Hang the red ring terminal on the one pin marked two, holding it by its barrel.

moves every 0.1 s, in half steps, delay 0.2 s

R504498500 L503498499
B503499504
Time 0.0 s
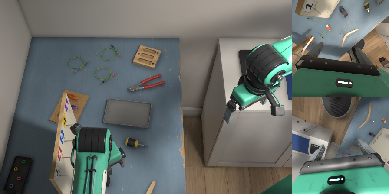C558 R572726378500600499413500451110e655685419 L473753343500600500587500550110e474707250

B511495516
R502500501 B522491532
B533488547
B541485558
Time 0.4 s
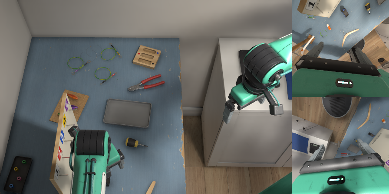C558 R570725378500600500414500449110e652685422 L472753341500600501585500553110e474707249

B547483567
B551482572
B551482572
B547483568
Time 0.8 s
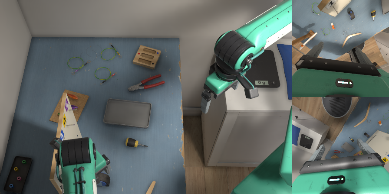C558 R553726389500600499425500434110e629685443 L463754334500600500574500567110e481707244

B542485562
B535488550
B525491536
B514494520
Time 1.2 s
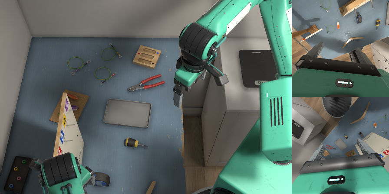C558 R533726395501600499439500421110e596685463 L455754324500600500560500580110e491707239

hold
hold
hold
hold
